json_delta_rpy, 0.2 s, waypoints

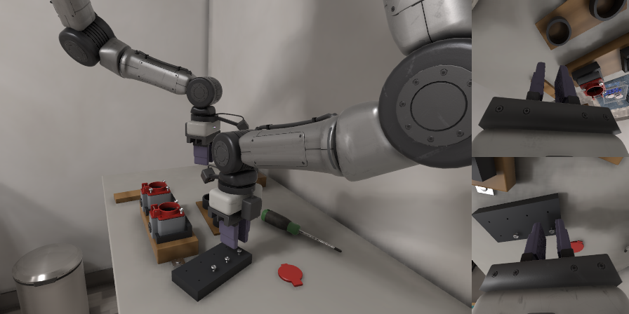R 120 -119 55, 0 0 -100, 92 -39 0, 19. L 319 40 133, 0 0 -100, -100 1 0, 19. Base. Camera -353 -271 372, 91 30 -30, 33 -94 4

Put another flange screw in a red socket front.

{"right": {"position": {"x": -0.3, "y": -0.4, "z": 0.0}}, "left": {"position": {"x": 1.0, "y": 0.3, "z": 0.5}, "rotation": {"roll": 0.0, "pitch": -0.1, "yaw": 0.0}}, "base": {"forward": -0.1, "left": -0.2, "turn_left": 0.0}}
